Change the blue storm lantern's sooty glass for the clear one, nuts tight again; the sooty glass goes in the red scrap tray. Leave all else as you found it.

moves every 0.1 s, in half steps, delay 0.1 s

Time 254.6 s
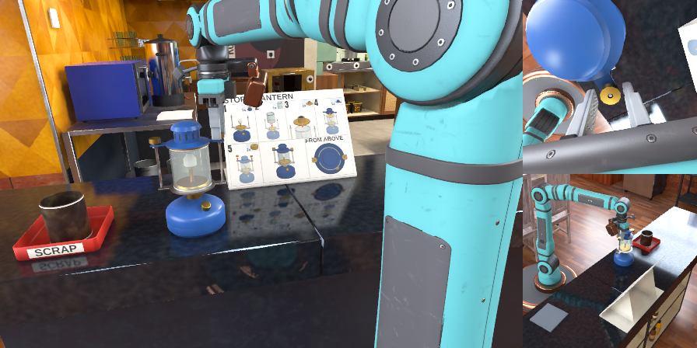C521 R476550442500600500491500600034

R501496498500366500500
R499496498500366500500
R499496498500366500500
R501498498500366500500
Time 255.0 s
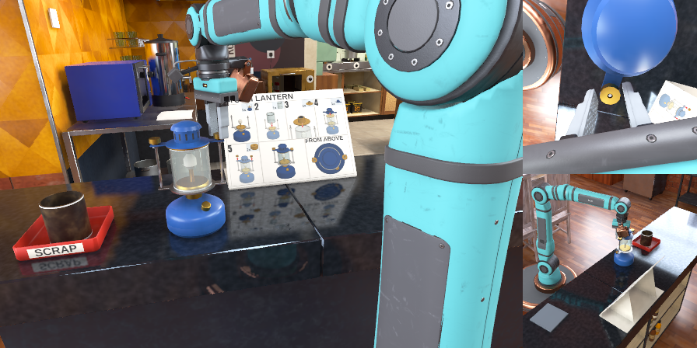C521 R476549442500600500417501556034

R501498498501366502500
R501498498501366502500
R501498498501366502500
R502498499500366500500
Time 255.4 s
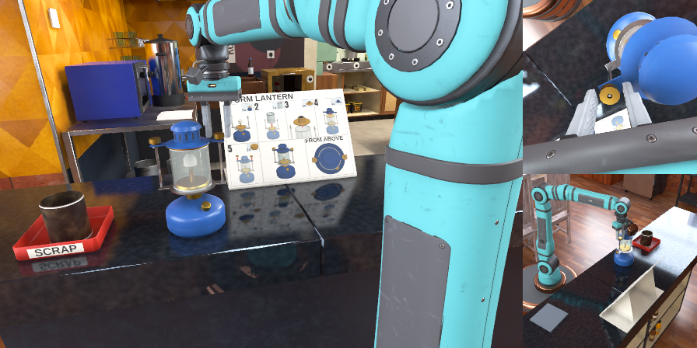C521 R476549442500600500400500491034

R501498498500374500500
R502498499500410500500
R499498498
hold
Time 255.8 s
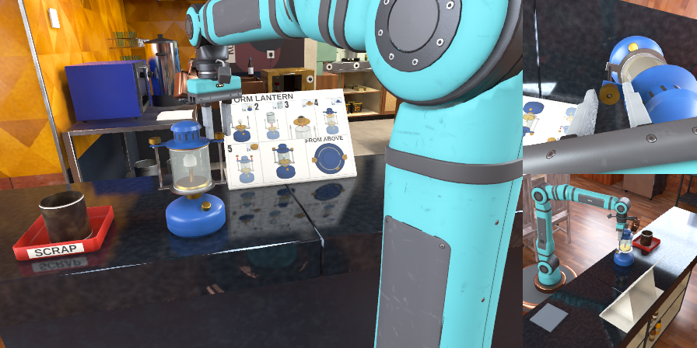C521 R476549442500600500422500437034

R499498498500498500466
hold
hold
hold
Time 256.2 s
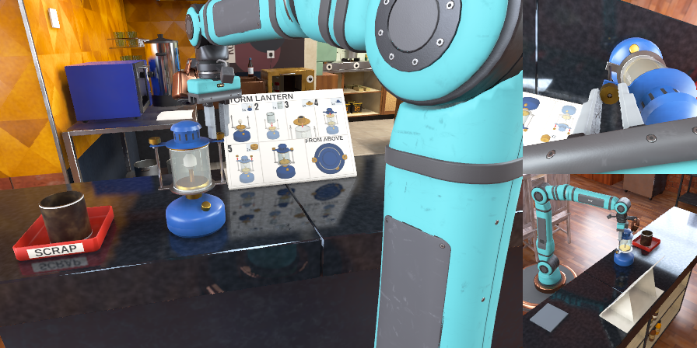C521 R476549442500600500423500437023

R501498498500506500500
R501498498500542500500
R501498498500582500500
R501498498500614500500
R501498498500624500500
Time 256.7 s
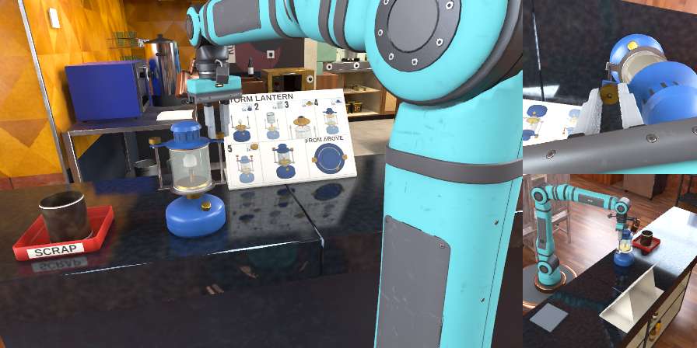C521 R476550442500600500408500461023

R501498498500626500500
R499498498500628500500
R499498498500628500500
R499498498500628500500
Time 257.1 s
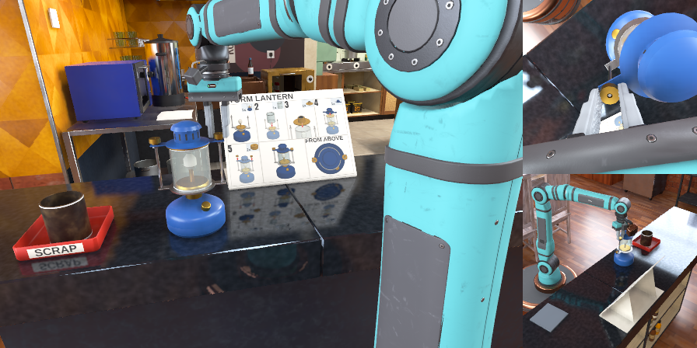C521 R476550442500600500406500533023

R499498498502628499500
R499498498500628500500
R499498498500628500500
R499498498500620500500
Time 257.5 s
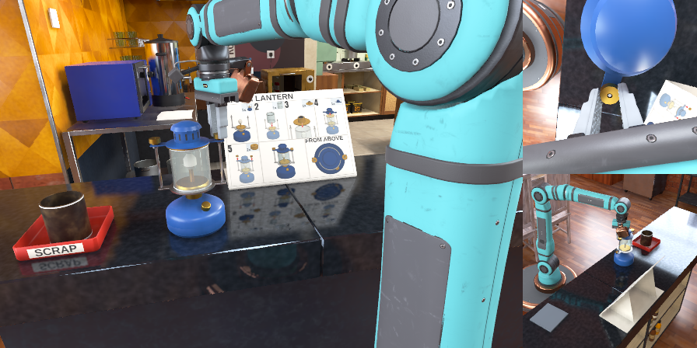C521 R476550442500600500454500589023

R499498498500586500500
R499498498500546500500
hold
R499498498500506500500
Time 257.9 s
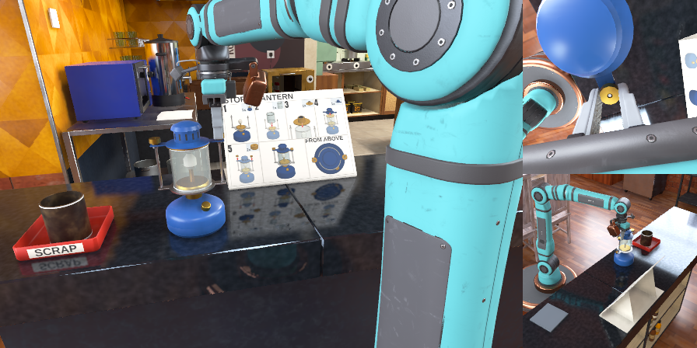C521 R476550442500600500498500600023

hold
hold
hold
R500498500500502500513
hold
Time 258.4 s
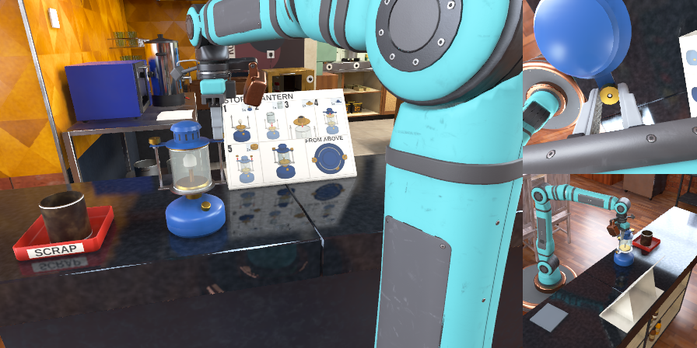C521 R476550442500600500499500600031

hold
hold
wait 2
R501476498
R506452498500500500516
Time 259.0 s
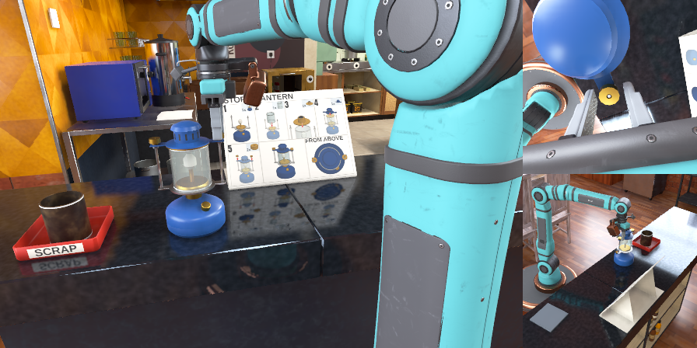C521 R476550443500600500499500600036

R521420502500504500500
R543402506500508500519
R568398511500514500500
R583406513500516500505
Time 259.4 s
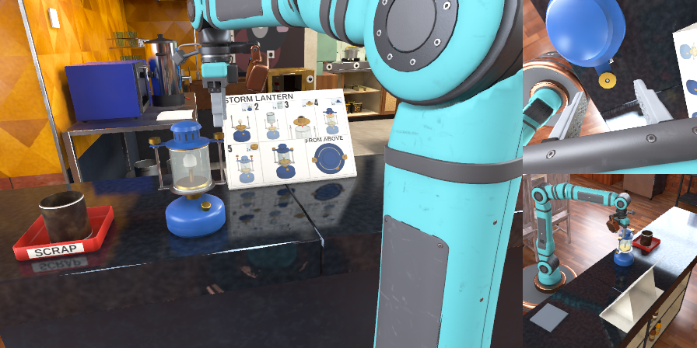C521 R480537443500600500502500600065

R577428513500516500500
R561450509500512500500
R535472504
hold
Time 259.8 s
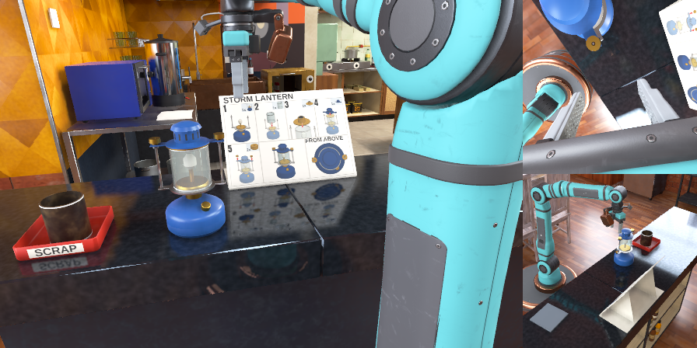C521 R492525446499600499511501599070

hold
R501498498
hold
hold
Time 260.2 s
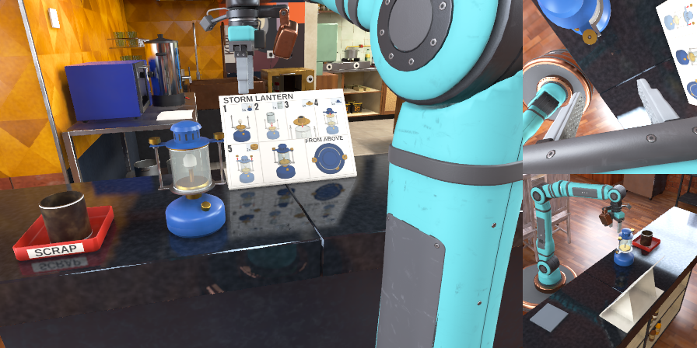C521 R493524446500600500511500599070

hold
hold
hold
hold
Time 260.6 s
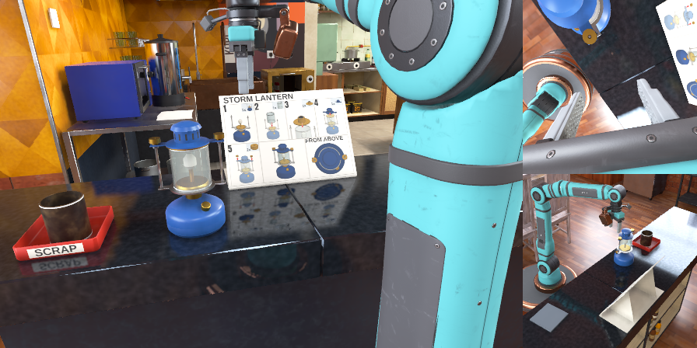C521 R493525446500600500511500599070

hold
hold
hold
hold
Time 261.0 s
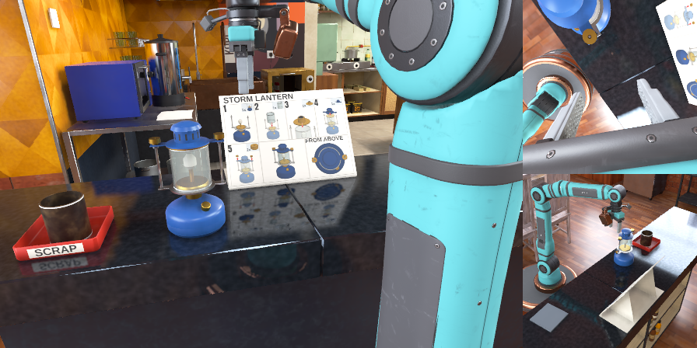C521 R493525446500600500511500599070

done
